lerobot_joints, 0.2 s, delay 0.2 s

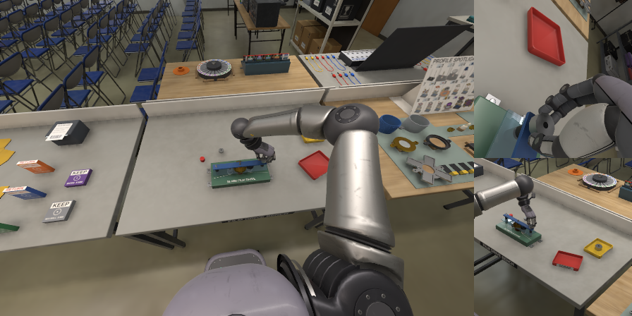R joints 109 27 49 92 96 94 -17, 479 -173 904, 0 0 -100, -28 -96 0, 18, tips 13 23 104, 20 54 105, 6 54 105, -8 36 47. Torso joints 788. Base. Head -8 55. Camera 123 -11 1450, 57 -8 -82, -14 -99 0
{"j1.pos": 108.6, "j2.pos": 26.9, "j3.pos": 49.2, "j4.pos": 92.1, "j5.pos": 96.1, "j6.pos": 93.8, "j7.pos": -16.8, "grip.pos": 23, "thumb_x.pos": 12.8, "thumb_y.pos": 22.9, "thumb_z.pos": 104.0, "index_x.pos": 20.2, "index_y.pos": 53.8, "index_z.pos": 105.1, "middle_x.pos": 5.5, "middle_y.pos": 53.9, "middle_z.pos": 104.6, "ring_x.pos": -8.1, "ring_y.pos": 35.7, "ring_z.pos": 47.2, "t1.pos": 787.9, "forward.pos": 0.0, "left.pos": 0.0, "turn_left.pos": 0.0, "pan.pos": -7.9, "tilt.pos": 55.0}

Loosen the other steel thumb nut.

{"j1.pos": 118.5, "j2.pos": 38.3, "j3.pos": 40.4, "j4.pos": 117.4, "j5.pos": 62.7, "j6.pos": 73.1, "j7.pos": -50.7, "grip.pos": 4, "thumb_x.pos": 13.7, "thumb_y.pos": 38.8, "thumb_z.pos": 99.0, "index_x.pos": 19.0, "index_y.pos": 46.2, "index_z.pos": 103.0, "middle_x.pos": 5.5, "middle_y.pos": 48.0, "middle_z.pos": 102.5, "ring_x.pos": -8.1, "ring_y.pos": 35.7, "ring_z.pos": 47.1, "t1.pos": 788.2, "forward.pos": 0.0, "left.pos": -0.2, "turn_left.pos": 0.0, "pan.pos": -7.8, "tilt.pos": 54.9}
